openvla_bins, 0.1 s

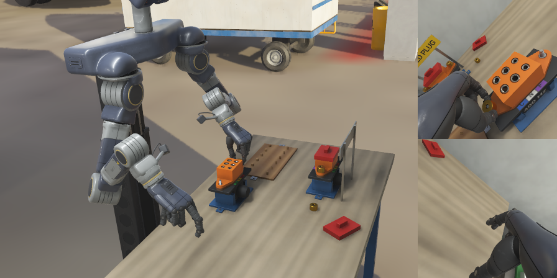R -73 227 1146, 7 91 40, 88 13 -45, 95, tips 15 -8 124, 23 102 126, 6 102 126, -10 40 66, -21 39 59. L 106 77 1566, 7 92 40, -74 -22 64, 8, tips 17 -31 124, 15 -64 126, 7 -45 63, -10 -43 56, -22 -42 51. Base. Camera 1668, -7 -91 -40

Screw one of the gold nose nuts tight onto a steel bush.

128 128 128 128 128 128 252 128 128 128 128 128 128 128 128 128 128 128 128 128 128 128 128 128 128 128 137 131 0 128 128 128 128 128 128 128 128 128 128 128 128 128 128 128 128 128 128
